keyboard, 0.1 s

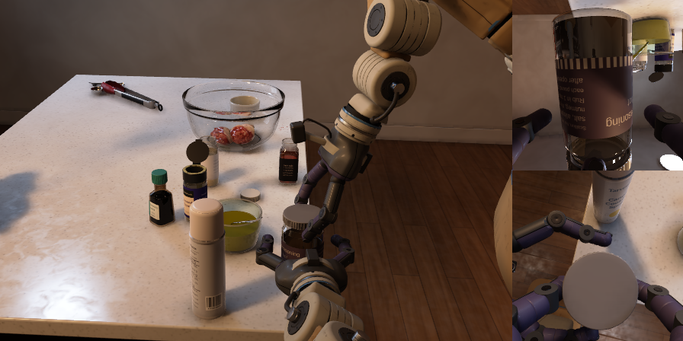R 77 421 711, -41 91 -6, -13 1 99, 48, tips 0 -31 145, 0 33 146. L 75 452 706, -2 14 99, -100 0 -2, 85, tips 0 51 146, 0 -50 146. Camera 581, 1 43 90, 100 -1 0

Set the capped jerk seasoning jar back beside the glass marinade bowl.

R> x15
